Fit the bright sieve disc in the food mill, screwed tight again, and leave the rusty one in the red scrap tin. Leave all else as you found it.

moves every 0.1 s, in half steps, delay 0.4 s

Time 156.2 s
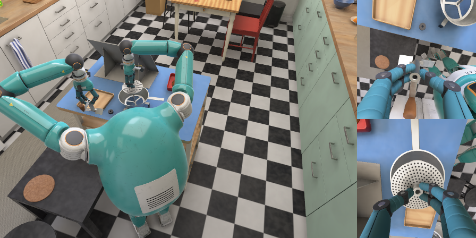C549 R440711499500600500488500401008t500487645i512513646m488512646e513663509 L395700451500600500599500488008t500513644i512490645m488487646e336650405

R500526500
R500532500e502510502
R500540500e500512502
R500552500e501520504
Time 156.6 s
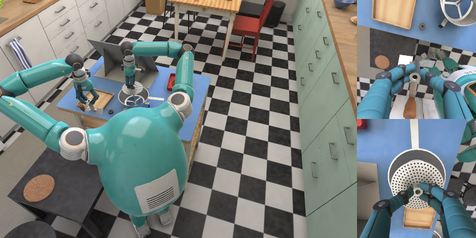C549 R440714499499600498488498401008t500487645i512513646m488512646e514665510 L395700451500600500599500488008t500513644i512490645m488487646e336650405

R500562500
R500564500
R500564500
R500556500
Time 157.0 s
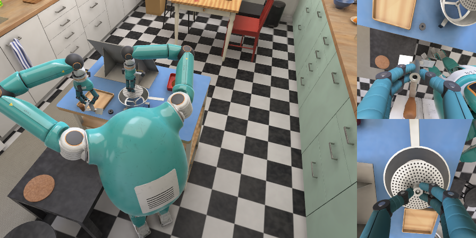C549 R440721499499600498488498401008t500487645i512513646m488512646e514668510 L395699451500600500599500488008t500513644i512490645m488487646e336650405

R500542500
R500526500
R500514500
hold
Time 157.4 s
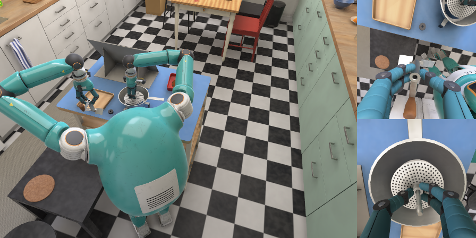C549 R440735499499600498488498401008t500487645i512513646m488512646e514675511 L395700451500600500599500488008t500513644i512490645m488487646e336650405

hold
Rt500510496i500493497m500492497
Rt500503499i500497499m500497499
Rt500499500i500501500m500501500
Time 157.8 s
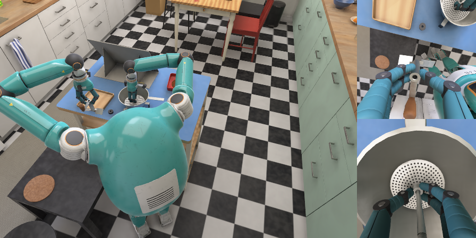C549 R440742499499600498488498401008t500487645i512513646m488512646e514678511 L395700451500600500599500488008t500513644i512490645m488487646e336650405

Rt500498500i500502500m500502500
Rt500497500i500503500m500503500
Rt500496500i500504500m500504500 Li500508497m500521489
Rt500491500i500510500m500511500
Rm500509500
Rt500494500i500505500
hold
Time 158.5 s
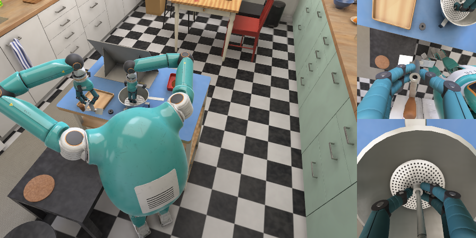C549 R440742499499600498488498401014t500484645i512516646m488515646e514678511 L395700451500600500599500488008t500513644i512490645m488487646e336650405

R500498500
R500488500
R500474500
R500452500
